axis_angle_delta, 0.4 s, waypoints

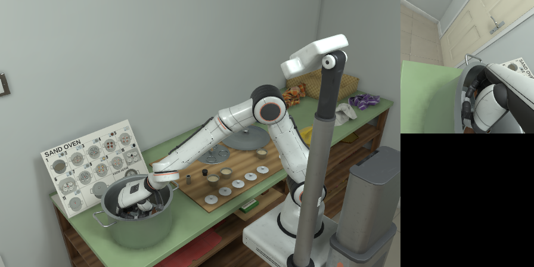R 487 457 95, 17 -13 -98, 66 75 1, 2, tips 24 49 155, 26 81 156, 9 62 96, -14 59 85, -30 57 77. Base. Camera -504 925 1110, 67 -54 -51, -64 -77 -2

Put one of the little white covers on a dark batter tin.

position: 0.0 0.0 -0.4; rotation: 0.67 -0.73 0.08 0.2; gripper: 0.4; thumb: 0.0 -0.2 0.0; index: 0.0 0.1 0.0; middle: 0.0 0.0 -0.1; ring: 0.0 0.0 0.0; little: 0.1 0.0 0.0
base: 0.0 0.0 0.0
